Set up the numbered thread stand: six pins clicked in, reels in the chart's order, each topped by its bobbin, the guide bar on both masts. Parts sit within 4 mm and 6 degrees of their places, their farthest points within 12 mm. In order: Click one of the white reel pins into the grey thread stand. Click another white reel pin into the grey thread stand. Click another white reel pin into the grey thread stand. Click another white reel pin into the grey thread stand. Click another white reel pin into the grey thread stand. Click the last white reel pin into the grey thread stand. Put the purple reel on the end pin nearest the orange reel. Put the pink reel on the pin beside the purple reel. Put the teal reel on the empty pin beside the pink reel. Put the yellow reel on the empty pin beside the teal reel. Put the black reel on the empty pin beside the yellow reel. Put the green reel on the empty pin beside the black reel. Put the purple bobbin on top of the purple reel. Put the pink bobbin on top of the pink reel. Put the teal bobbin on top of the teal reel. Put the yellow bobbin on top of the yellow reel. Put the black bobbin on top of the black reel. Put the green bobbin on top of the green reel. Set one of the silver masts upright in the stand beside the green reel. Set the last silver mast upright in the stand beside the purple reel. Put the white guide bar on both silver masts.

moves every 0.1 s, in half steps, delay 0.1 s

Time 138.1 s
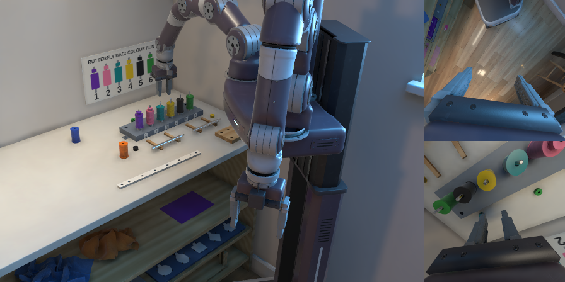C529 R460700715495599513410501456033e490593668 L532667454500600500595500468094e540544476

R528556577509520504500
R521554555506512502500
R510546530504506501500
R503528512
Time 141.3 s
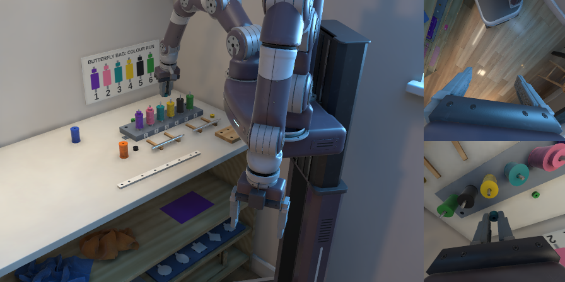C529 R461696707489598519414500448019e491585664 L533667454500600500595500468094e540544476

R487440413498472499500
R487454416498472499500
R490488443497482500500
R495516474497492500500
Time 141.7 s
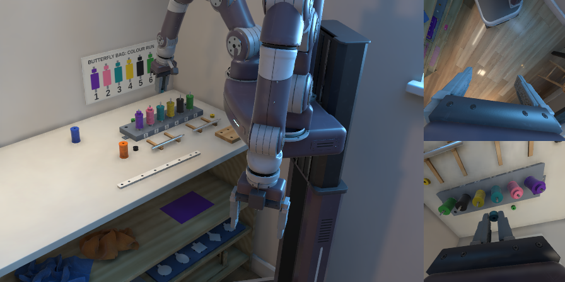C529 R458685689486598517426501433019e491570654 L533667454500600500595500468094e540544476

R498518493
hold
hold
hold
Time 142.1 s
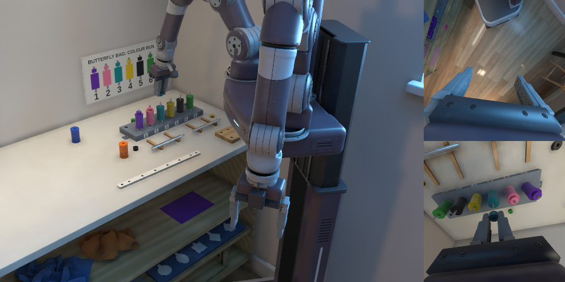C529 R457688688486598515427500432019e490571653 L532667455500600500595500468094e540544476

hold
hold
R503510500
R503522500
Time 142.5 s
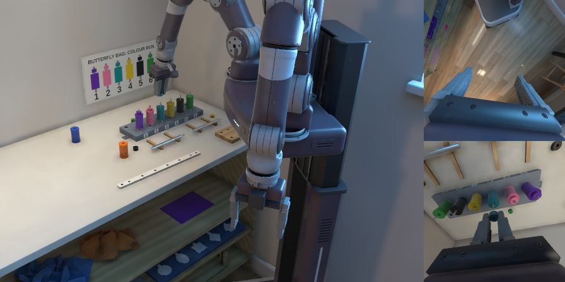C529 R457688688486598515427500432019e490571653 L533667454500600500595500468094e540544476

R502526501
R500526500
R501524498
R501522498
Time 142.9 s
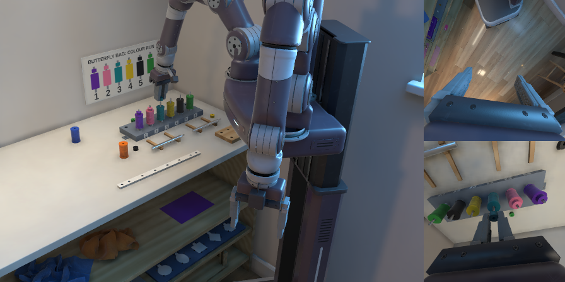C529 R457694688486598515427500432019e488575655 L532667454500600500595500468094e540544476

R502522501
R503524500
R501522498
R501516498
